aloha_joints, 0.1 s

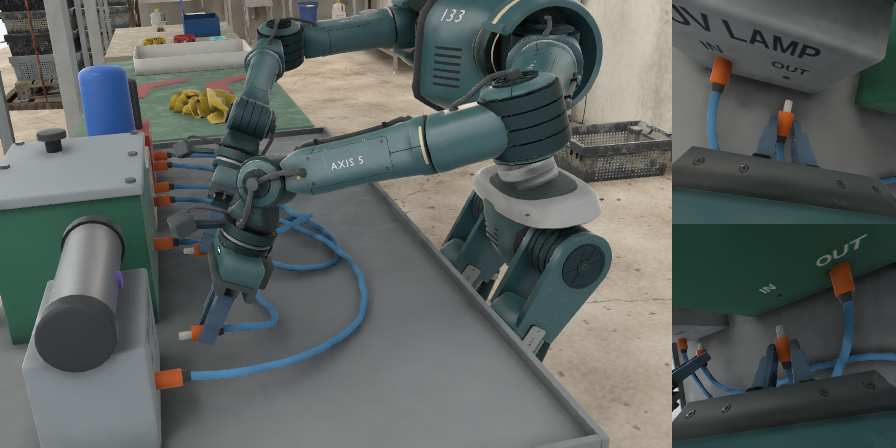R joints 87 0 -104 74 -113 51 -89, 551 134 71, 43 33 -84, -1 -93 -38, 18. L joints 88 61 -104 91 75 -52 37, 567 362 56, 43 -2 -90, 1 -100 3, 18. Torso joints 379. Base. Camera 579 1172 518, -20 -90 -38, -97 24 -4
[1.544, 1.070, -1.821, 1.584, 1.300, -0.906, 0.646, 0.16, 1.527, 0.002, -1.807, 1.286, -1.975, 0.891, -1.559, 0.16, 0.379, 0.000, 0.000, 0.000]

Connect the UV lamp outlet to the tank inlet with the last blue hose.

[1.542, 1.068, -1.821, 1.578, 1.298, -0.903, 0.632, 0.00, 1.492, -0.041, -1.809, 1.171, -1.957, 0.856, -1.620, 0.00, 0.379, 0.000, 0.000, 0.000]
